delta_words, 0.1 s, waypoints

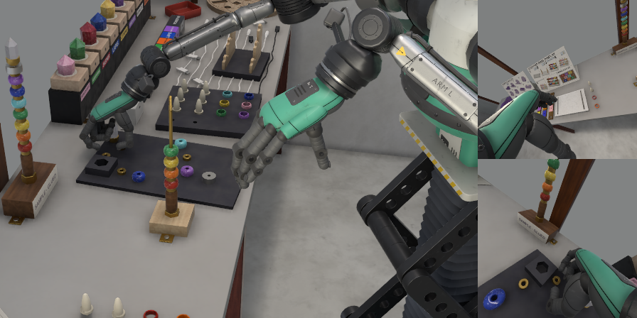R -251 922 1425, 2 97 -25, -100 -1 -10, 19, tips 17 23 106, 17 71 107, 7 44 74, -10 40 66, -21 39 59. L 79 577 868, 0 100 0, 97 0 23, 96, tips 15 12 123, 21 -106 124, 4 -106 125, -13 -107 122, -28 -104 102. Base. Camera 1751, 2 55 84, 100 -4 0

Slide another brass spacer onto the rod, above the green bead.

R left 2 down 2 away 2 tipaway 0 open 1t500500500i500500500m500500500r500500499l499500500 L down 1 away 1 tipaway 0 B500500500
